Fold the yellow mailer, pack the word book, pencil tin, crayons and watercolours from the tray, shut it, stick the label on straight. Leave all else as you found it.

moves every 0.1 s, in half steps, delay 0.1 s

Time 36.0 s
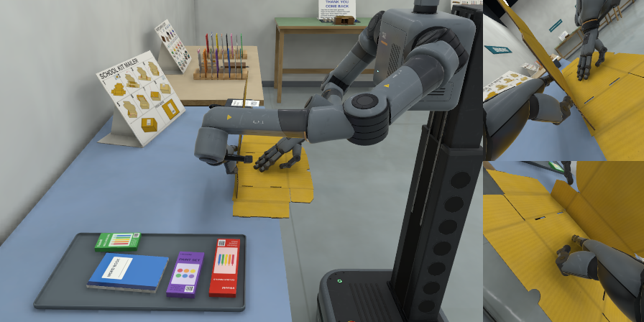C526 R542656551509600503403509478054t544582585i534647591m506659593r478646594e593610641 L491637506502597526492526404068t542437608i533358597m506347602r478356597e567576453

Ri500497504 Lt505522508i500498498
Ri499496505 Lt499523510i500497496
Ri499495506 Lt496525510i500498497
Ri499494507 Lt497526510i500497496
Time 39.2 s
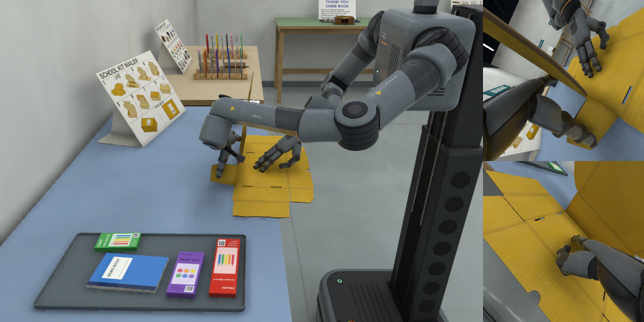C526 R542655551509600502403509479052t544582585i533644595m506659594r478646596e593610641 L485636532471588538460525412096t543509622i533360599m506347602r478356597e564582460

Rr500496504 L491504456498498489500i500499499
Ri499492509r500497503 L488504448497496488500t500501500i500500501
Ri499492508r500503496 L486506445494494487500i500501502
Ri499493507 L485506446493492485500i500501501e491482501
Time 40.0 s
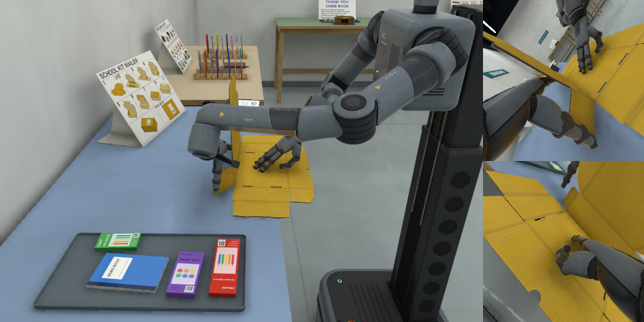C526 R542656551509600501403509479053t545582585i534645594m506659593r478648592e593610641 L481637512483594531473525407096t543510621i533358598m506347602r478356597e563578459

L496490422499484491500i500499499
Rr500501499 L500486415495482489500i500501502
Rm500491511r500500501 L508480408491478486500
Rr500499502 L520466402485474484500
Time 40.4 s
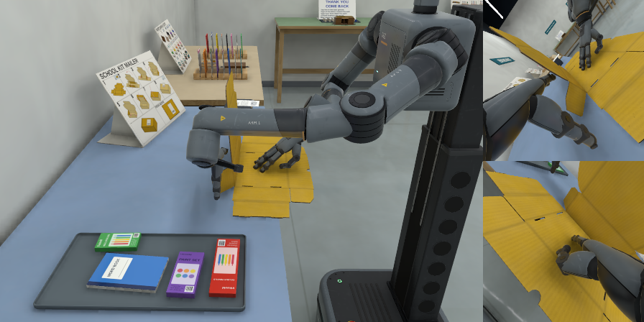C526 R542656551510600501403510479053t544582585i534645594m506659592r478649591e593610641 L481635496486595527487525404096t543510621i534356595m506347602r478356597e565575454

Rm500492511r500498503 L537452401475468480500i500499499
Rm500493510r500499501 L551442406467462478500i500498498e567428422
Rr500499502 L550446426470466479500
Rm500492511r500501499 L527472461483482487500i500499498
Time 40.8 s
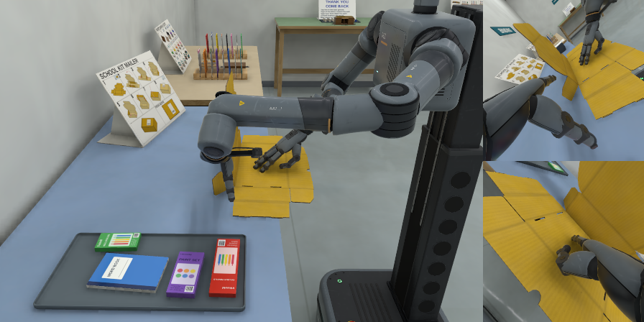C526 R542656551510600501403510479053t544582585i534645594m506660592r478648592e593610641 L489625474495600507513508401096t543511621i533356595m506347602r478356597e577564439

Ri499492509r500502497
L494504499i500498497
Rr500502497 Li500497496
Rr500500499
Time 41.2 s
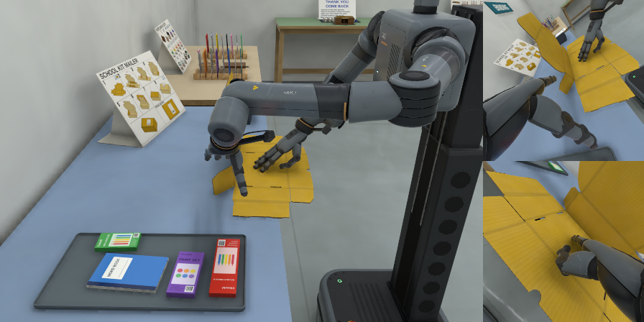C526 R542656551510600501403510479054t544582585i534645594m506660592r478649591e593610641 L494621469500600499521499402096t543511621i533357597m506347602r478356597e581559435

Rr500498503
Rr501496506 L494504499
Rr501495506
Rr500497504
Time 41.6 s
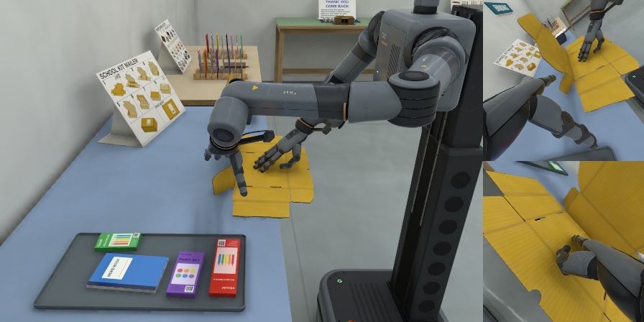C526 R542656551510600501403510479054t545582585i534645594m506660592r478649592e593610641 L493621468500600499521499402096t543511621i534355594m506347602r478356597e581559435

Rr500497504
Rr501494507
L499504498
L524512504498506501500
Rm500492511r501492509 L555522512497512502500
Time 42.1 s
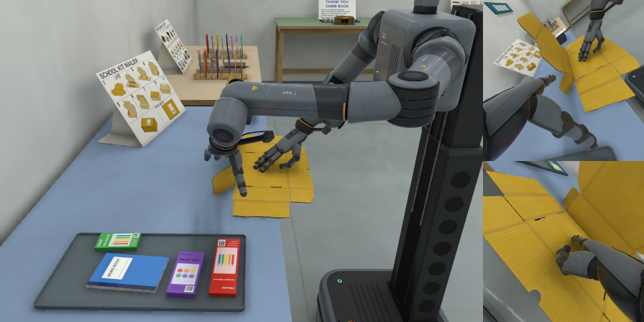C526 R542656551509600501403509479053t544582585i534645594m506659593r478647594e593610641 L493621468500600499521499402096t543511621i534355594m506347602r478356597e581559435

Rm500491511r501491510 L571528519497514502500
L568528525497514502500
Ri499493507r501491510 L552532541497512502500
Ri499494506m500491511 L534536557494508502500e503496498
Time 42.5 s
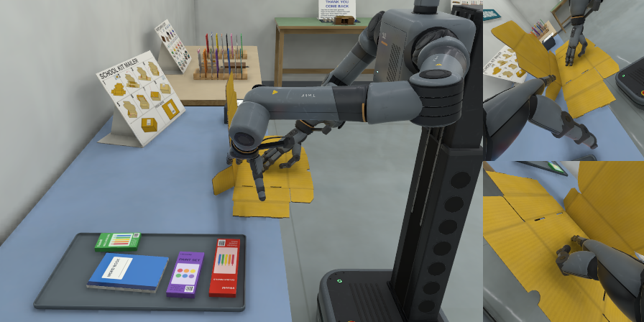C526 R542655551509600502403509479052t544582585i533644595m506659594r478646595e593610641 L507626472498600496512497401096t543510621i534355594m506347602r478356597e590557430

Ri499494506r501491510 L518538574493504500500
Ri499493508r501491509 L506536584494502499500
Rr501492509 L501538587494500499500
Ri499494507r501493508 L500540585492500498500
